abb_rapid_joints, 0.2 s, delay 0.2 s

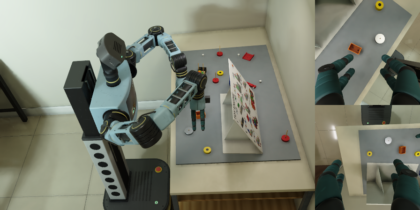R joints 136 35 -114 100 -53 90 147, 433 -130 1075, 0 0 -100, 0 100 0, 112, tips 19 -66 131, 19 66 131, -19 66 131, -19 -66 131. L joints 78 64 -75 135 -92 77 -75, 377 130 924, 14 -31 -94, -82 -57 7, 62, tips 19 39 131, 19 -39 131, -19 -39 131, -19 39 131. Torso joints 629. Base. Camera 450 -1116 2213, -13 68 -72, 99 6 -13
T_ROB_R: MoveAbsJ [135.9,35.1,-113.7,99.9,-53.5,89.7,146.8], vmax, fine, tool0;
T_ROB_R: g_MoveTo 111.7;
T_ROB_R: Set_thumb [18.6,-65.9,131.2];
T_ROB_R: Set_index [18.6,65.7,131.2];
T_ROB_R: Set_middle [-18.6,65.7,131.2];
T_ROB_R: Set_ring [-18.6,-65.7,131.2];
T_ROB_L: MoveAbsJ [78.2,64.4,-74.7,134.8,-91.8,76.9,-75.0], vmax, fine, tool0;
T_ROB_L: g_MoveTo 61.6;
T_ROB_L: Set_thumb [18.6,38.9,131.2];
T_ROB_L: Set_index [18.6,-38.9,131.0];
T_ROB_L: Set_middle [-18.6,-38.7,131.5];
T_ROB_L: Set_ring [-18.6,38.7,131.2];
Set_torso [629.4];
Set_base [0.0,0.0,0.0];

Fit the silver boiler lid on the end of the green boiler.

T_ROB_R: MoveAbsJ [135.8,35.1,-113.8,99.8,-53.5,89.7,146.7], vmax, fine, tool0;
T_ROB_L: MoveAbsJ [56.1,69.2,-81.4,134.7,-106.8,31.2,-92.8], vmax, fine, tool0;
T_ROB_L: g_MoveTo 61.7;
T_ROB_L: Set_thumb [18.6,39.4,131.1];
T_ROB_L: Set_index [18.6,-39.4,131.0];
T_ROB_L: Set_middle [-18.6,-39.3,131.2];
T_ROB_L: Set_ring [-18.6,39.3,131.1];
